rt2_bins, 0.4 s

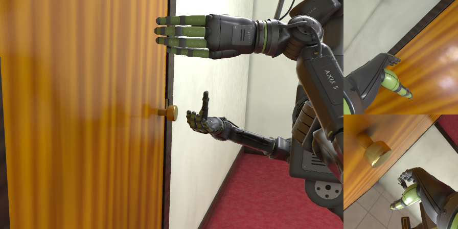R 402 -136 1028, 3 46 89, 25 86 -45, 88, tips 15 -5 125, 21 99 125, 4 98 125, -12 100 122, -27 97 106. L 309 430 1305, 96 -29 -4, -29 -95 -7, 96, tips 15 12 123, 21 -106 124, 4 -106 125, -13 -107 122, -28 -104 102. Camera 65 1283 1357, 28 -93 -24, -96 -29 3

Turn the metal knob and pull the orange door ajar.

0 140 116 93 205 189 156 20 128 128 128 128 128 128 128 128 128 128 128 128 128 128 128 128 128 128 128 128 128 0 128 128 128 128 128 128 128 128 128 128 128 128 128 128 128
